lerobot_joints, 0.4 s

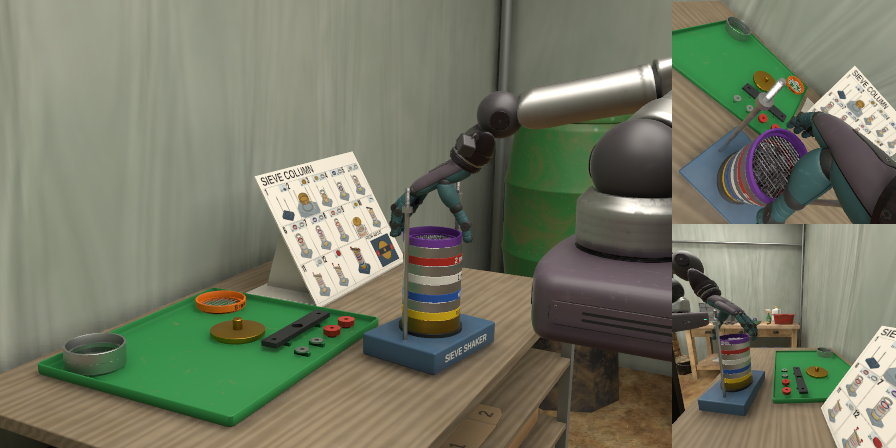R joints 102 73 86 120 -87 44 16, 427 -213 213, -2 -1 -100, 100 9 -2, 96, tips 14 -17 120, 21 112 120, 4 112 122, -13 112 119, -28 108 100. Torso joints 776. Base. Camera -113 1058 551, 48 -84 -23, -87 -50 0
{"j1.pos": 102.2, "j2.pos": 73.0, "j3.pos": 86.1, "j4.pos": 119.9, "j5.pos": -87.0, "j6.pos": 43.6, "j7.pos": 15.8, "grip.pos": 100, "thumb_x.pos": 14.2, "thumb_y.pos": -17.5, "thumb_z.pos": 119.9, "index_x.pos": 21.1, "index_y.pos": 111.9, "index_z.pos": 120.3, "middle_x.pos": 3.6, "middle_y.pos": 112.3, "middle_z.pos": 121.9, "ring_x.pos": -12.7, "ring_y.pos": 112.5, "ring_z.pos": 118.8, "little_x.pos": -27.9, "little_y.pos": 107.7, "little_z.pos": 100.0, "t1.pos": 775.9, "forward.pos": 0.0, "left.pos": 0.0, "turn_left.pos": 0.0}

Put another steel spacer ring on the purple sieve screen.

{"j1.pos": 102.7, "j2.pos": 72.2, "j3.pos": 87.7, "j4.pos": 119.7, "j5.pos": -84.9, "j6.pos": 44.5, "j7.pos": 14.9, "grip.pos": 100, "thumb_x.pos": 15.7, "thumb_y.pos": -17.8, "thumb_z.pos": 120.0, "index_x.pos": 21.1, "index_y.pos": 112.3, "index_z.pos": 120.1, "middle_x.pos": 3.6, "middle_y.pos": 112.5, "middle_z.pos": 121.9, "ring_x.pos": -12.6, "ring_y.pos": 112.7, "ring_z.pos": 118.7, "little_x.pos": -28.4, "little_y.pos": 109.5, "little_z.pos": 98.7, "t1.pos": 776.0, "forward.pos": -0.1, "left.pos": 0.1, "turn_left.pos": 0.0}
